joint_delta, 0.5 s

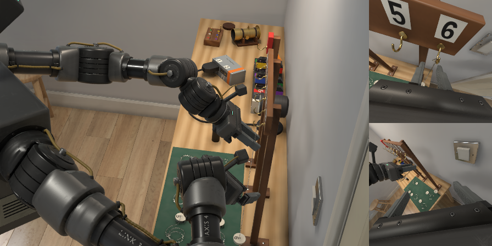R joints 47 73 -32 142 -64 -33 -40, 502 -340 1189, 81 24 -54, 12 -96 -24, 110. L joints 77 -12 -69 55 -44 -36 -94, 693 -210 1135, 60 -50 -63, -64 -77 -1, 30. Torso joints 861. Camera -297 -1083 2112, 53 62 -58, 79 -61 6

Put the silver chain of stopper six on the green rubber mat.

L500501500501501500499470
